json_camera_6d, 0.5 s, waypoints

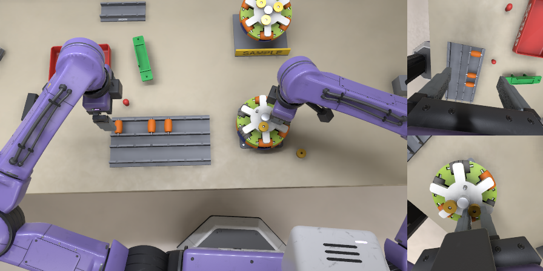R 194 -53 919, 0 28 96, 39 -88 26, 24. L -219 -69 842, 0 28 96, -3 -96 28, 94. Base. Camera 963, 0 -29 -96
{"right": {"position": [0.194, -0.053, 0.919], "rotation": [-0.920, -0.376, 0.112, 0.393, -0.883, 0.258], "gripper": 0.024}, "left": {"position": [-0.219, -0.069, 0.842], "rotation": [-1.000, 0.026, -0.008, -0.028, -0.959, 0.283], "gripper": 0.094}, "base": [0.000, 0.000, 0.000]}

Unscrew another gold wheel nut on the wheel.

{"right": {"position": [0.192, -0.064, 0.922], "rotation": [-0.696, 0.688, -0.204, -0.718, -0.666, 0.200], "gripper": 0.021}, "left": {"position": [-0.219, -0.069, 0.842], "rotation": [-1.000, 0.026, -0.008, -0.028, -0.958, 0.284], "gripper": 0.094}, "base": [0.000, 0.000, 0.000]}
